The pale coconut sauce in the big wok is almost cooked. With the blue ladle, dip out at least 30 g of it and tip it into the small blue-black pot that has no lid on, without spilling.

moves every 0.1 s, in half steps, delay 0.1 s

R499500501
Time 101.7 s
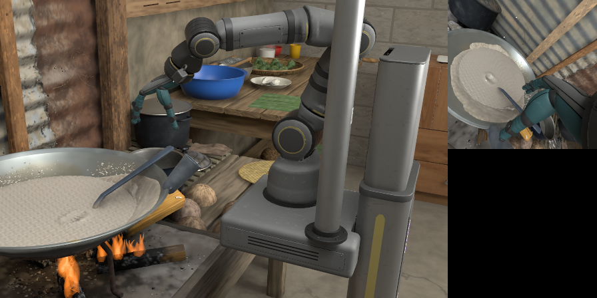C520 R463584518500600500409500541081t513490603i518589604m503590605e565535525

Rt506503501i500503499m500501500
Rt531522501i501508497m500508499
Rt549548489i503521488m500519496
Rt544570472i504527481m500530487
Rt511577460i504523481m500529483
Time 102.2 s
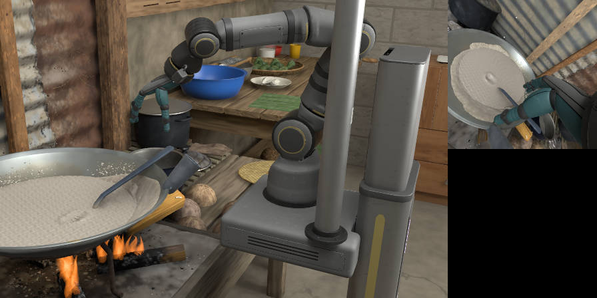C520 R463584518500600500409500541066t561529596i520607595m503608601e565535525

Rt488557467i502514486m500516489
Rt483529484i501504495m500509492
Ri500499500
Ri499484509m501493505
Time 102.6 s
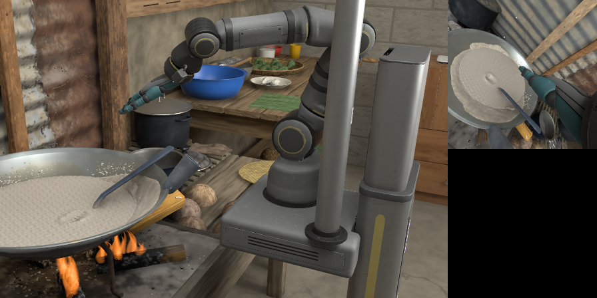C520 R463584518500600500409500541025t552584565i522617586m503626588e565535525

Rt501499501i498465509m501471513
Rt503496502i498457501m501453509
Rt503496502i499467493m500455499
Rt501498501
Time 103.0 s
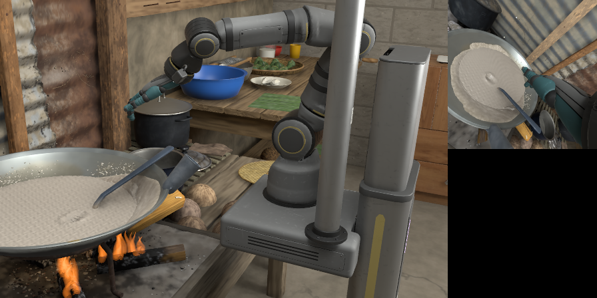C520 R463584518500600500409500541000t553581566i520573592m504582599e565535525

Rt501499501
Rm500496498
hold
R499502501499498499500
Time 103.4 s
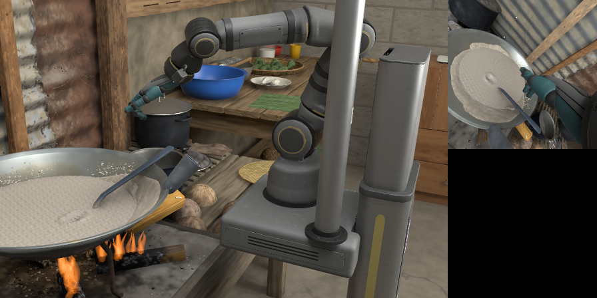C520 R463584518500600500409500541000t554580567i520568588m504571594e565535525

R493512496497494497500
R484532485493484493500e476492500
R472558472485474489500e459488501
R458580460477462487500e439484502
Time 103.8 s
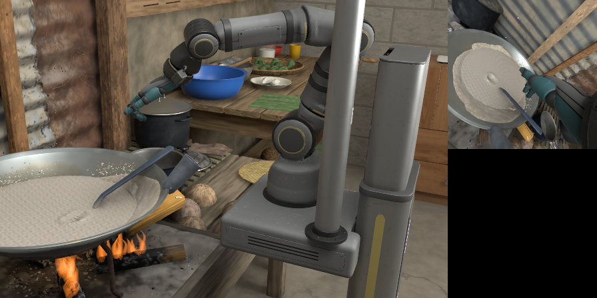C520 R462586516502600499407502537000t554580567i520568588m504571594e563534525

R448596450468456490500e419480513
R439604448460452497500e404480526
R431602451454456507500e393482544
R422592465450466520500e390488563
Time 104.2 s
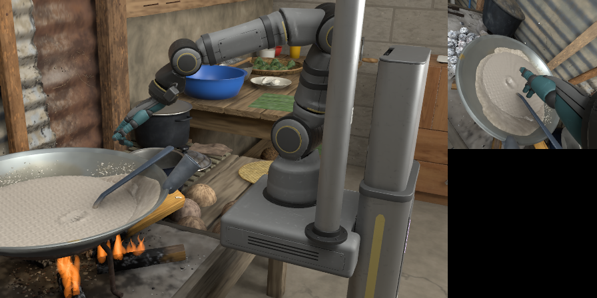C520 R454602507510598482401512511000t554580567i520568588m504570594e549531528

R414578488452484530500
R411562522458504538500e401504605
R415552558471524538500
R422540599485546535500e432524638
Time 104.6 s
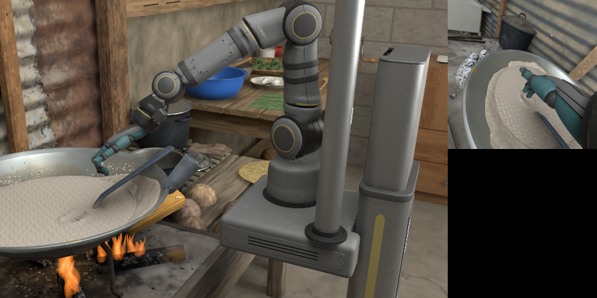C520 R441613506496592460400498504000t554580567i520568588m504570594e534531541

R436526634497564524500e457534647
R463518658506576508500e482540645
R498518664512576489500e505546639
R531518654513568474500e522548622
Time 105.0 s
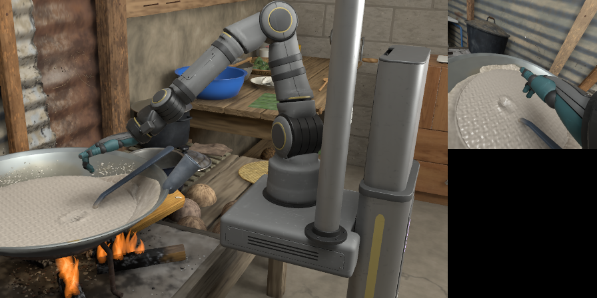C520 R432617527474590465408488538000t554580567i520568588m504570594e529536563

R557518631511556464500e533546604
R569514602508542461500e537540584
R568510574504528463500e535534563
R555506549503518470500e528526544
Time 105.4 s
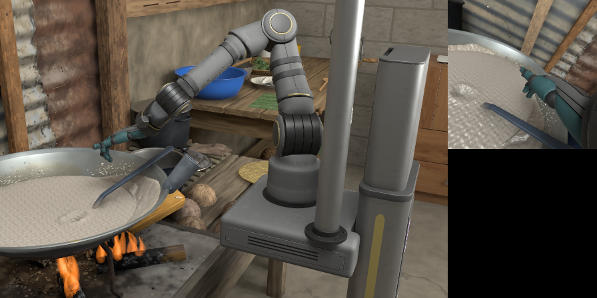C520 R441619545483595475420501560000t554580567i520568588m504570594e534542577

R536504529
R519502515
R507500507500502494500
R503500503
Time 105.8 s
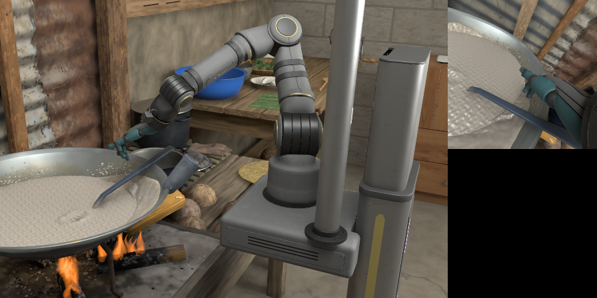C520 R446620548490597476423508563000t554580567i520568588m504570594e537544580

hold
hold
hold
R499504501
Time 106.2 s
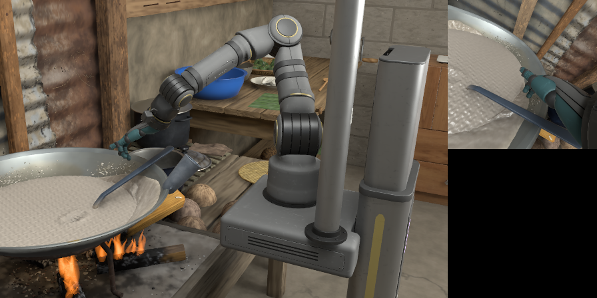C520 R446620548491597476423508563000t554580567i520568588m504570594e537545580

R499510501
R500526500501500501500
R499542499
R499556499501498501500
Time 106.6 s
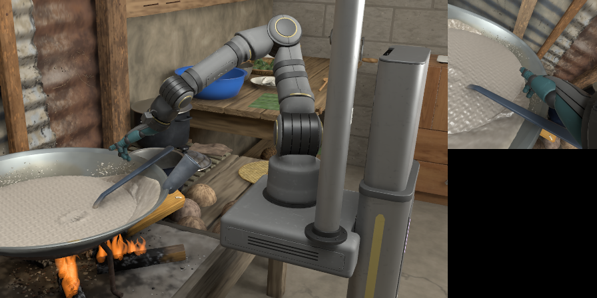C520 R446623548490597476423508564000t554580567i520568588m504570594e535544580

R499564499
R500560500
R501552499
R507540495
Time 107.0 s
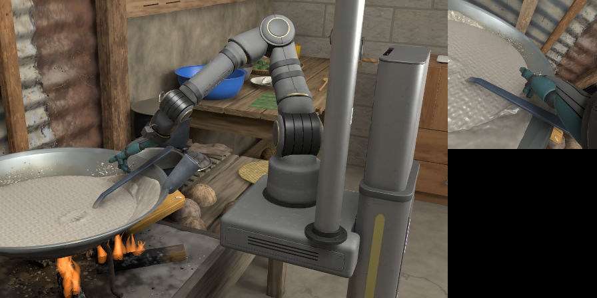C520 R446631548490597476423507563000t554580567i520568588m504570594e530545579

R512528492
R515516489
R516508488
R515502489
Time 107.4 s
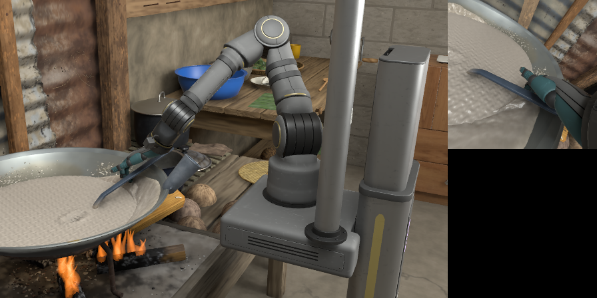C520 R448635546490597476423507563000t554580567i520568588m504570594e529545578

R509500492
hold
hold
hold
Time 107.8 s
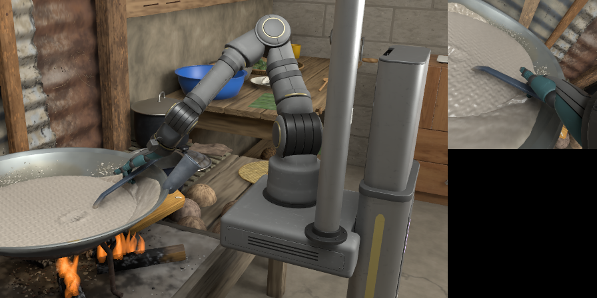C520 R449635545490597476423507563000t554580567i520568588m504570594e529544578

hold
R501500501i499489494m500488493
hold
Ri499489494m500489493
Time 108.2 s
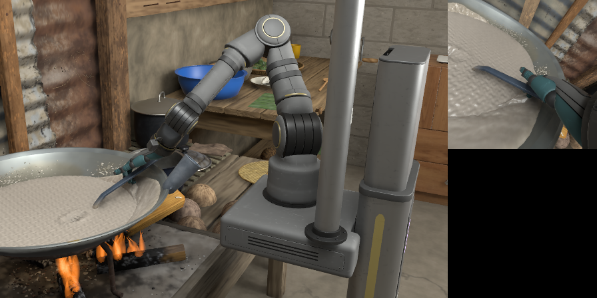C520 R449635545490597476423507563000t554580567i519562585m504564590e529544578

Ri500491493m500490492
Ri500492492m500491491
Ri500495494m500492491
Ri500502502m500494491
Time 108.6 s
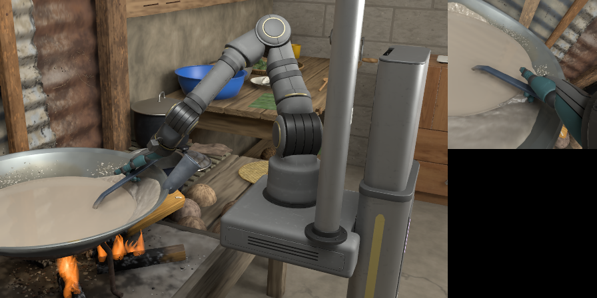C520 R449636545490597476423507563000t554580567i519551576m504551579e529544578

Rm500495490
Ri500504504m500494490
Rm500494490
Ri500498498m500500499
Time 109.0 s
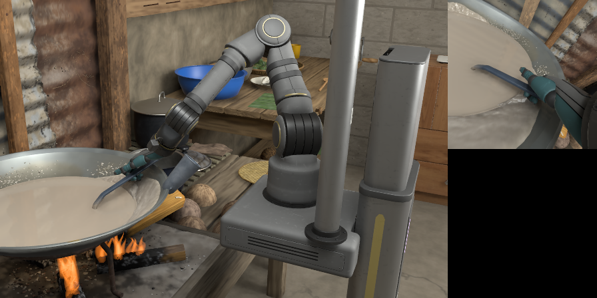C520 R449636545490597476423507563000t554580567i519554580m504545568e530544578

Rm500500499
Rt499500500i500497497m500500498
Ri500496496m500499497
Rt499501500i500496496m500499497
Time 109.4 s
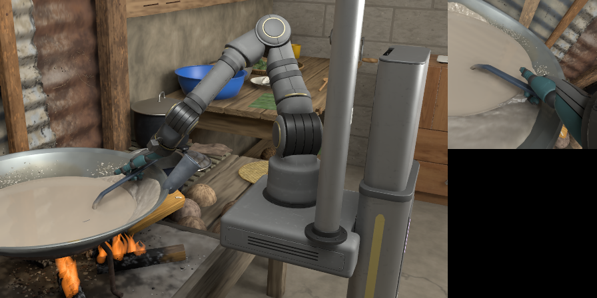C520 R449636545490597476423507563000t554581567i519551577m504543565e530544578

Rt497502499i500496496m500499497
Ri500497496m500499496
R500498500t499500500
Rt499500500
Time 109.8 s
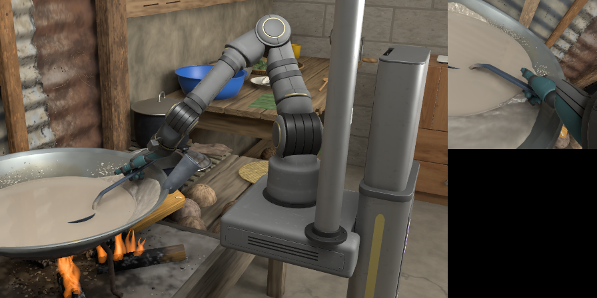C520 R449636545490597476423507563000t551582567i519547572m504542561e530544578

Rt498500500i500499498m500500498
R499498501t498501499i500499498m500500498
R499496501t497501499i500499498m500500498
Rt496502499i500499498m500500498
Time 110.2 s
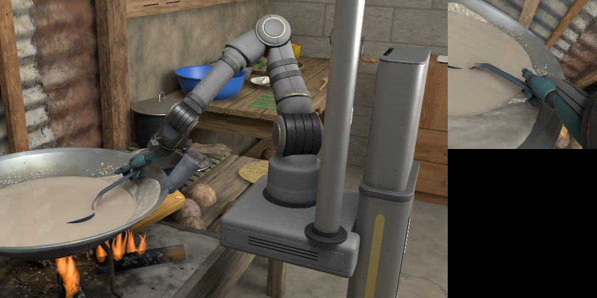C520 R449635545490597476423507563000t549583566i519546570m504542559e530544578

Ri500499498m500500498
R497496503503498503500i500499498m500500498
R492494503506496505500i500499498m500500498
R481492507510490509500i500499498m500500498
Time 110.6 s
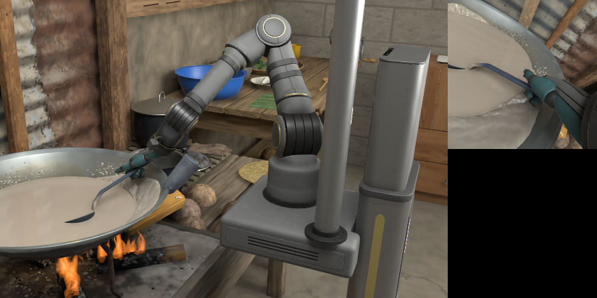C520 R449635545490597477422507563000t546584566i519545567m504542557e530544578

R468490512515484516500i500499498m500500498
R458488516521476522500i500499498m500500498e486506504
R450486520525472526500i500499498m500500498e485510508
R446486521528470528500i500499498m500500498e482516514
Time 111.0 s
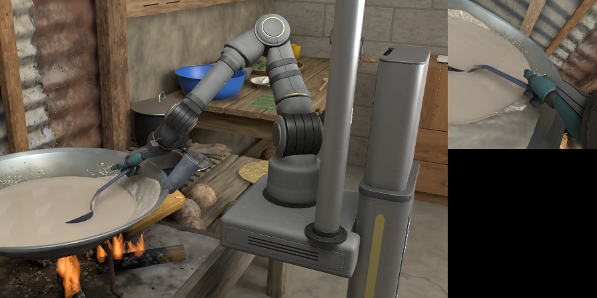C520 R444634547484597484417496556000t546584566i519544565m504542555e528544578

R443486522530470530500i500499498e481520518
R443486522530470530500i500499498m500500498e481524521
R443486522530470530500i500500498m500500499e482528526
R445486523531468528500i500500497e483534531
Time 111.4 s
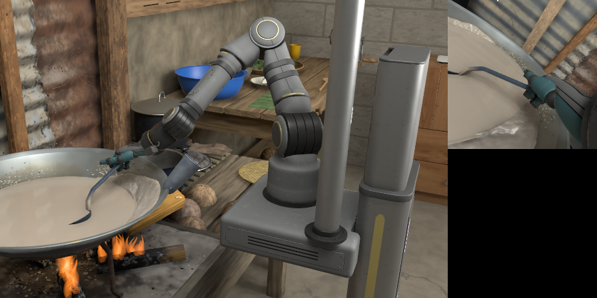C520 R435632551471596495412476540000t546584566i519542563m504541554e525547580

R445486523530468530500i500500497m500501498e485538532
R443486524530468530500i500500497e485542535
R443486524530468530500i500500496e486546536
R445486523528470528500i500500496m500501497
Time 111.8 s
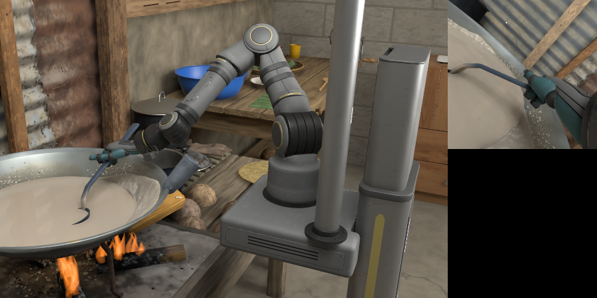C520 R425629555456590505412456517000t546584566i519542560m504541553e523553585

R450484520527472527500i500500496m500501496
R460480518522478523500i500500496
R472472513517484518500t501499500i500500496m500501496
R482466511t504498501i500500496m500501496
